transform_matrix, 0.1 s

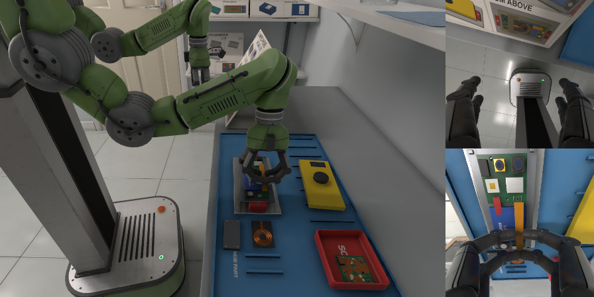R 471 -300 57, -4 -21 -98, 98 -22 1, 6, tips 19 -11 131, 18 11 131, -18 6 130, -18 -6 130. L 372 122 125, 0 0 -100, 0 -100 0, 126, tips 18 74 147, 18 -74 147, -18 -74 147, -18 74 147. Base. Camera 288 -692 465, 16 79 -59, 98 -20 0
right matrix: 0.217 0.975 -0.040 0.471 0.952 -0.221 -0.212 -0.300 -0.215 0.007 -0.977 0.057; gripper: 0.006; thumb: 0.019 -0.011 0.131; index: 0.018 0.011 0.131; middle: -0.018 0.006 0.130; ring: -0.018 -0.006 0.130
left matrix: 1.000 0.000 -0.002 0.372 0.000 -1.000 0.001 0.122 -0.002 -0.001 -1.000 0.125; gripper: 0.126; thumb: 0.018 0.074 0.147; index: 0.018 -0.074 0.147; middle: -0.018 -0.074 0.147; ring: -0.018 0.074 0.147
base: 0.000 0.000 0.000

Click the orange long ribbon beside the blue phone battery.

right matrix: 0.217 0.975 -0.041 0.470 0.953 -0.221 -0.206 -0.296 -0.210 0.005 -0.978 0.054; gripper: 0.000; thumb: 0.019 -0.004 0.127; index: 0.018 0.001 0.125; middle: -0.018 -0.004 0.125; ring: -0.018 0.004 0.125
left matrix: 1.000 0.000 -0.001 0.372 0.000 -1.000 0.001 0.122 -0.001 -0.001 -1.000 0.125
